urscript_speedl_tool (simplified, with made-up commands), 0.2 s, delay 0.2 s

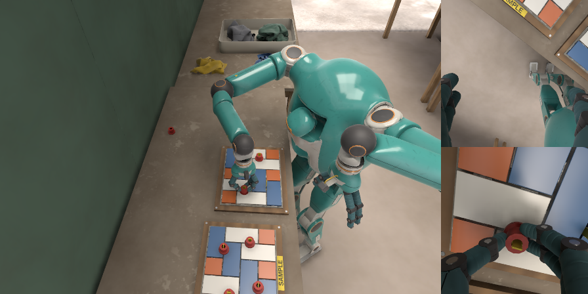R 40 946 688, 0 100 -1, 97 0 23, 16, tips 0 -16 145, 12 14 146, -12 19 147. L 279 711 462, 0 100 0, -46 0 89, 126, tips 0 75 145, 12 -74 147, -12 -74 147. Base. Camera 995, -4 72 69, 100 5 0

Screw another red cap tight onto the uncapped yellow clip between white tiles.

right: speedl(in_tool([0.001, 0.002, -0.001, 0.00, 0.00, 1.99]), a=5)
right: rq_move(253)
right: set_thumb([0.000, 0.000, 0.000])
right: set_index([0.000, 0.000, 0.000])
right: set_middle([0.000, -0.005, -0.002])
left: speedl(in_tool([0.000, 0.000, 0.000, 0.00, 0.00, 0.00]), a=5)
left: rq_move(0)
left: set_thumb([0.000, 0.000, 0.000])
left: set_index([0.000, 0.000, 0.000])
left: set_middle([0.000, 0.000, 0.000])
set_base([0.000, 0.000, 0.00])
